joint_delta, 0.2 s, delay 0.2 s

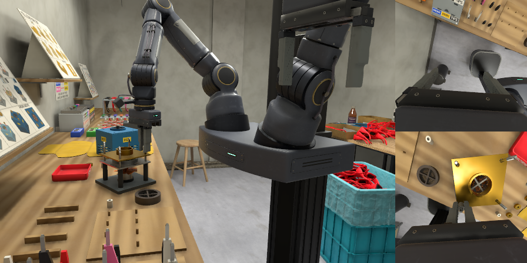R joints 7 37 22 122 -54 42 40, 371 -141 123, 0 0 -100, 31 -95 0, 14. L joints 4 -6 -25 102 -21 74 -24, 299 439 343, 0 0 -100, 0 -100 0, 110. Torso joints 583. Base. Camera 654 744 337, -46 -87 -17, -88 47 2

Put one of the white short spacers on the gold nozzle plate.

R496510491501488491510487 B500500500
